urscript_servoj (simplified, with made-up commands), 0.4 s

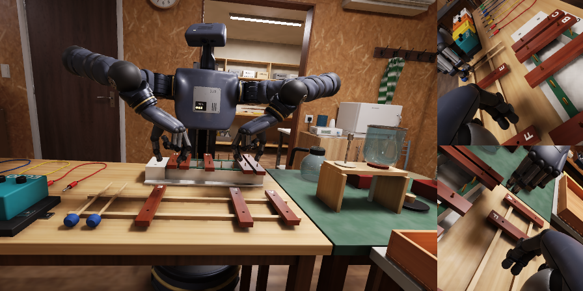R joints 102 42 -108 89 129 -54 -53, 544 -121 132, 0 0 -100, 6 100 0, 37, tips 15 21 125, 24 73 125, 6 73 126, -10 40 66, -21 39 60. L joints 101 44 -107 99 126 -54 -52, 496 109 128, -1 0 -100, 4 100 0, 36, tips 14 -22 124, 24 -72 125, 6 -73 126, -10 -40 66, -22 -39 60. Torso joints 611. Camera 1097 -71 287, -97 14 -21, 13 99 7
right: servoj([1.7775, 0.7253, -1.8928, 1.5556, 2.2473, -0.9464, -0.9322])
right: rq_move(158)
right: set_thumb([0.015, 0.021, 0.125])
right: set_index([0.024, 0.073, 0.125])
right: set_middle([0.006, 0.073, 0.126])
right: set_ring([-0.010, 0.040, 0.066])
right: set_little([-0.021, 0.039, 0.060])
left: servoj([1.7704, 0.7746, -1.8722, 1.7193, 2.2037, -0.9411, -0.9071])
left: rq_move(159)
left: set_thumb([0.014, -0.022, 0.124])
left: set_index([0.024, -0.072, 0.125])
left: set_middle([0.006, -0.073, 0.126])
left: set_ring([-0.010, -0.040, 0.066])
left: set_little([-0.022, -0.039, 0.060])
set_torso([0.611])

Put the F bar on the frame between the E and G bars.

right: servoj([1.6563, 0.7215, -1.8772, 1.4006, 2.2544, -0.9539, -1.0911])
left: servoj([1.6822, 0.5455, -1.8337, 1.3471, 2.2727, -1.0106, -1.0553])
left: set_thumb([0.015, -0.021, 0.125])
left: set_little([-0.021, -0.039, 0.060])
